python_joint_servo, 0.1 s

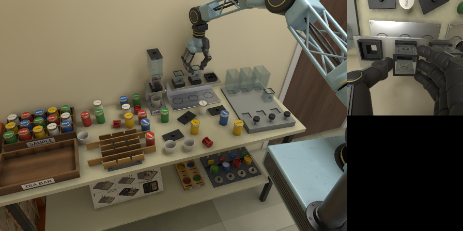R joints -7 64 20 59 -19 60 -71, 904 240 214, -1 1 -100, -11 99 1, 43, tips 0 -34 175, 30 30 178, 0 33 178, -30 31 178. Torso joints 609. Base. Camera -281 600 962, 73 -15 -66, -19 -98 1
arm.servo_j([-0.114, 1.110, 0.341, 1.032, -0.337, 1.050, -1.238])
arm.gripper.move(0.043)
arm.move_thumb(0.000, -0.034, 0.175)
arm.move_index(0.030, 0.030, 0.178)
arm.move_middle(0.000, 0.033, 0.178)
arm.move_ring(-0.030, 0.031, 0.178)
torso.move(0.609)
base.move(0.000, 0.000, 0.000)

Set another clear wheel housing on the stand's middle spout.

arm.servo_j([-0.114, 1.117, 0.340, 1.032, -0.338, 1.043, -1.237])
arm.gripper.move(0.028)
arm.move_thumb(0.000, -0.026, 0.173)
arm.move_index(0.030, 0.026, 0.177)
arm.move_middle(0.000, 0.026, 0.177)
arm.move_ring(-0.030, 0.026, 0.177)
